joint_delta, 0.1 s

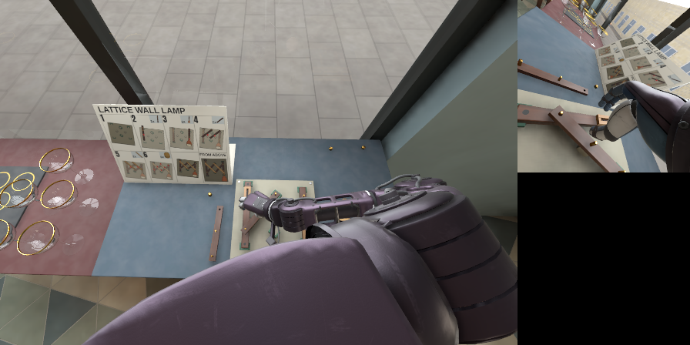R joints 10 51 -73 120 -18 -42 59, 300 -78 91, 16 8 -98, 80 58 17, 36, tips 12 15 105, 20 63 105, 6 64 105, -8 34 55, -18 34 49. Torso joints 848. Base. Head -22 63. Camera 108 -28 749, 42 -17 -89, -38 -92 0

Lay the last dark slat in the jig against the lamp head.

R562433438475523535406501t500499500i500500500m500500500r500500499l501499501
